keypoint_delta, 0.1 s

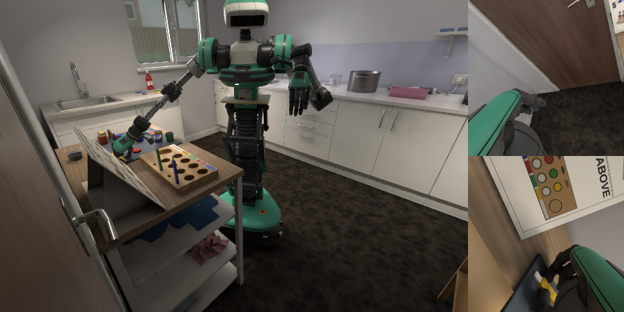R -581 490 934, -39 88 27, -58 -1 -81, 3, tips 18 34 106, 18 59 107, 7 44 65, -10 41 58, -22 41 52. L 226 219 822, 0 100 0, 23 0 97, 96, tips 15 12 123, 21 -106 124, 4 -106 125, -13 -107 122, -28 -104 102. Base. Camera 1347, -1 46 89, 100 3 0

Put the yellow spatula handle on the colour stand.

R500499500498500496503500504t500506497i501493497m500501498r500501499l500501499 L499500500 B500500500
